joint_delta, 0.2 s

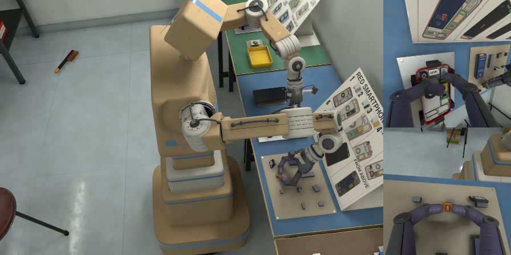R joints 108 13 -144 72 -80 60 37, 316 -298 10, -65 -2 -76, -3 100 0, 13, tips 0 -15 130, 0 15 131. L joints 107 -3 -108 76 -45 20 -92, 426 -82 53, 0 -47 -88, 0 -88 47, 0, tips 0 0 146, 0 -11 109. Torso joints 374. Base. Camera 24 -1007 1201, -1 64 -77, 99 -9 -9

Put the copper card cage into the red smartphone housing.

R499500500500500500500496t500501498i500496497 Lt500500501i500500500 B500500500
